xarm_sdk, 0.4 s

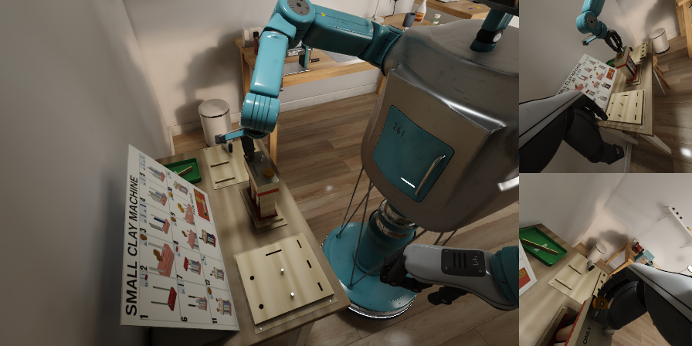R 514 -171 194, 0 -1 -100, -17 -98 1, 20, tips 16 28 124, 23 63 125, 7 63 126. L 401 281 253, 0 0 -100, -69 72 0, 35, tips 15 -12 125, 15 -81 126, 7 -43 74. Base. Camera 658 339 667, -22 -65 -72, -94 35 -3
right.set_servo_cartesian([513.7, -171.4, 194.1, 179.4, -0.1, -10.1])
right.set_gripper_position(178)
right.move_thumb(15.8, 28.1, 124.2)
right.move_index(23.5, 63.3, 125.1)
right.move_middle(6.5, 63.1, 125.6)
left.set_servo_cartesian([400.6, 280.5, 252.5, -180.0, -0.1, -136.2])
left.set_gripper_position(312)
left.move_thumb(14.7, -12.2, 124.6)
left.move_index(15.3, -81.4, 125.8)
left.move_middle(6.6, -43.4, 73.9)
base.move(0.0, 0.0, 0.0)

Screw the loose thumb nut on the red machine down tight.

right.set_servo_cartesian([513.7, -171.6, 198.4, 179.6, -0.2, -17.9])
right.set_gripper_position(214)
right.move_thumb(14.7, 26.0, 124.6)
right.move_index(23.5, 64.9, 125.3)
right.move_middle(6.7, 65.8, 126.0)
left.set_servo_cartesian([400.4, 280.1, 252.9, -180.0, -0.1, -136.1])
left.set_gripper_position(315)
left.move_thumb(14.9, -12.2, 124.6)
left.move_index(15.3, -81.7, 125.8)
left.move_middle(6.6, -43.4, 74.0)
base.move(-0.1, 0.1, 0.0)
